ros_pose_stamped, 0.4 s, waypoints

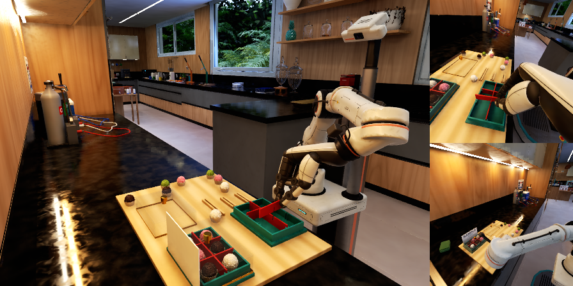R 553 388 88, 44 -9 -90, -5 -100 8, 0, tips 22 56 176, 25 74 178, 9 64 89, -14 61 79, -31 59 72. Camera 1005 894 425, -43 -86 -27, -89 45 0
pose: {position: {x: 0.5532, y: 0.3877, z: 0.0878}, orientation: {x: 0.973, y: -0.014, z: 0.225, w: 0.044}}
gripper: {position: 0.0000}
thumb: {thumb_x: 0.0220, thumb_y: 0.0564, thumb_z: 0.1756}
index: {index_x: 0.0248, index_y: 0.0736, index_z: 0.1780}
middle: {middle_x: 0.0091, middle_y: 0.0638, middle_z: 0.0887}
ring: {ring_x: -0.0142, ring_y: 0.0606, ring_z: 0.0792}
little: {little_x: -0.0311, little_y: 0.0595, little_z: 0.0725}

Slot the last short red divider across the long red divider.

pose: {position: {x: 0.5519, y: 0.3883, z: 0.0838}, orientation: {x: 0.976, y: -0.020, z: 0.216, w: 0.034}}
thumb: {thumb_x: 0.0258, thumb_y: 0.0842, thumb_z: 0.1637}
index: {index_x: 0.0288, index_y: 0.0442, index_z: 0.1640}
middle: {middle_x: 0.0091, middle_y: 0.0639, middle_z: 0.0887}
ring: {ring_x: -0.0147, ring_y: 0.0604, ring_z: 0.0791}
little: {little_x: -0.0305, little_y: 0.0594, little_z: 0.0726}
